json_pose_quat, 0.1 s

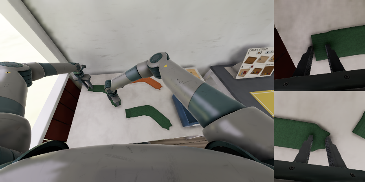R 489 180 19, 3 2 -100, -86 -51 -4, 37. L 662 472 19, 0 -4 -100, -5 -100 4, 37. Base. Head 0 56. Camera 125 2 756, 56 0 -83, 0 -100 0
{"right": {"position": [0.489, 0.180, 0.019], "rotation": [0.016, -0.870, 0.493, -0.010], "gripper": 0.037}, "left": {"position": [0.662, 0.472, 0.019], "rotation": [0.020, 1.000, -0.023, -0.001], "gripper": 0.037}, "base": [0.000, 0.000, 0.000], "head": [0.001, 0.978]}

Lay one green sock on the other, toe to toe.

{"right": {"position": [0.489, 0.180, 0.016]}, "left": {"position": [0.662, 0.472, 0.015]}}
